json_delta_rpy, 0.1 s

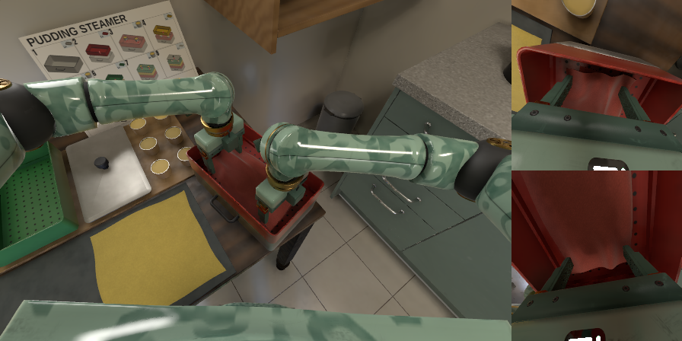R 372 -44 853, 1 -1 -100, 73 -69 1, 92. L 500 97 853, 0 0 -100, 73 -68 0, 85. Base. Head 2 57. Camera 139 2 1350, 55 2 -84, 4 -100 0

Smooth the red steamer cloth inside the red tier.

{"right": {"position": {"x": 0.0, "y": -0.1, "z": 0.5}, "rotation": {"roll": 0.4, "pitch": 0.3, "yaw": 0.0}}, "left": {"position": {"x": -0.1, "y": 0.0, "z": 0.5}, "rotation": {"roll": 0.1, "pitch": 0.4, "yaw": 0.0}}}
